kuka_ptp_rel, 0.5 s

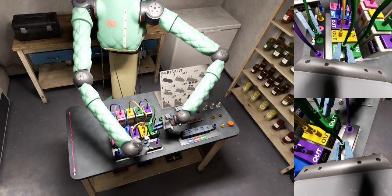R joints 67 -5 -89 39 -60 81 -105, 812 264 72, -55 47 -70, 64 77 1, 13. L joints 55 65 -84 98 -47 43 -89, 702 308 100, 9 -82 -57, -100 -9 -3, 13. Torso joints 864. Base. Camera 1397 199 1210, -65 3 -76, -4 100 8

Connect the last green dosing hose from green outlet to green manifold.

R: PTP_REL {A1 0.59, A2 0.90, A3 -0.15, A4 2.24, A5 -0.24, A6 -0.18, A7 1.68}
R: GRIP(0.1)
L: PTP_REL {A1 0.93, A2 0.65, A3 -0.34, A4 1.41, A5 -1.43, A6 -0.25, A7 2.10}
L: GRIP(0.0)
